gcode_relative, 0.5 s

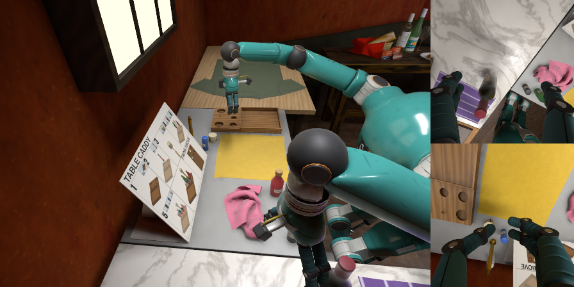R 642 -184 193, -1 1 -100, -28 96 1, 20, tips 0 -20 143, 12 17 145, -12 17 145. L 497 468 267, 0 -1 -100, 47 -88 1, 126, tips 0 75 145, 12 -74 147, -12 -74 147. Base. Camera 592 721 711, 11 -79 -61, -99 -10 -4

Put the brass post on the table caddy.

T1 G91 G1 X0.0 Y0.0 Z0.0 A0.0 B0.0 C0.0 S28.1
T1 M100 (thumb) 0.0 0.3 -0.2
T1 M100 (index) 0.0 -0.1 -1.0
T1 M100 (middle) 0.0 -0.1 -1.0
M100 (base) 78.4 -26.7 2.4
